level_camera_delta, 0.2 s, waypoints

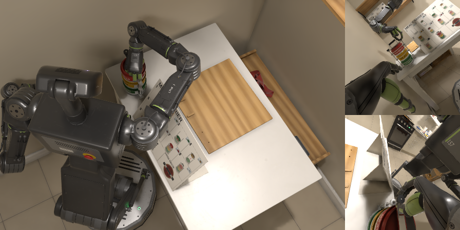R -97 1424 798, 0 100 0, -13 0 -99, 18, tips 16 30 124, 24 63 125, 6 63 125, -10 40 61, -21 40 55. L -461 1506 724, 35 93 13, -86 37 -35, 96, tips 15 12 123, 21 -106 124, 4 -106 125, -13 -107 122, -28 -104 102. Base. Camera 1650, 4 92 39, 100 -4 0

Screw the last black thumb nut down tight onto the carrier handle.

R500500500499555500485t501513496i499493498m500494497r500500497l500501497 L500500500500500499500 B500500500
